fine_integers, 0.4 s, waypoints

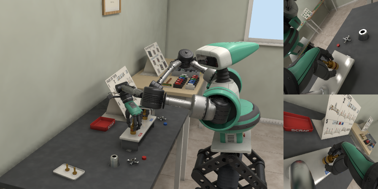R 488 -102 110, 0 0 -100, 65 -76 0, 34, tips 15 22 124, 24 71 125, 7 71 125, -10 40 66, -21 39 60. L 494 107 111, 0 -1 -100, 87 -49 0, 35, tips 15 -22 124, 24 -71 126, 7 -72 125, -10 -40 66, -21 -40 60. Base. Camera -2 1510 812, 29 -90 -33, -95 -31 2
48779,-10206,10960,-29472,-10797,-19,3449,1541,2171,12376,2389,7090,12501,662,7150,12495,-958,3995,6623,-2133,3885,5996,49353,10742,11056,27086,15824,-71,3457,1457,-2197,12400,2365,-7141,12556,651,-7166,12536,-986,-3994,6631,-2118,-3951,5967,0,0,0

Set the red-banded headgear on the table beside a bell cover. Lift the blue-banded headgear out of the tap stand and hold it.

48822,-10269,10924,-29495,-10793,81,2837,1541,2471,12376,2389,6740,12501,662,6750,12495,-961,3987,6617,-2127,3889,5947,49287,10730,11014,27083,15878,34,2616,1457,-2597,12400,2365,-6591,12556,651,-6666,12536,-990,-4034,6606,-2169,-3960,5839,4,2,0
